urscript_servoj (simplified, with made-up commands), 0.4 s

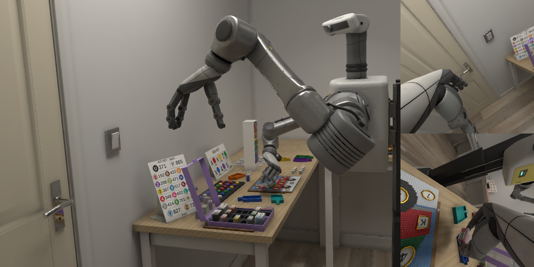R joints 21 80 -39 107 131 -63 -140, 461 -355 50, 40 46 -79, -72 69 3, 18, tips 15 27 134, 16 73 135, 7 49 68, -11 47 61. L joints -17 85 62 129 96 -96 32, 393 513 456, 0 0 -100, -100 0 0, 104, tips 9 10 133, 25 -112 135, 7 -113 135, -11 -113 131. Torso joints 745. Base. Camera -41 1554 609, 38 -91 -16, -93 -37 -6
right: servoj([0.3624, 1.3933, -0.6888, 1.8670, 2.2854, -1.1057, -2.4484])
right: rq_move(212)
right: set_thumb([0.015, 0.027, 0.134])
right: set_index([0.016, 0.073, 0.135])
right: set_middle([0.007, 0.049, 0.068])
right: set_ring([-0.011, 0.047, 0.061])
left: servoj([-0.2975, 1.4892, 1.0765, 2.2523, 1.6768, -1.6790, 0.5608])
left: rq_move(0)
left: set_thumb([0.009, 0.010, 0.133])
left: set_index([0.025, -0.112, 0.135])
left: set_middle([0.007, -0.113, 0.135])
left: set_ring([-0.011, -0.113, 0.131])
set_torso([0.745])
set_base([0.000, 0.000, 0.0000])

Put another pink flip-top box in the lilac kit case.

right: servoj([0.6481, 1.3252, -0.9171, 2.0345, 1.9872, -1.1392, -1.6994])
right: rq_move(249)
right: set_thumb([0.015, 0.039, 0.131])
right: set_index([0.018, 0.061, 0.132])
left: servoj([-0.2968, 1.4910, 1.0769, 2.2499, 1.6784, -1.6792, 0.5606])
set_torso([0.744])
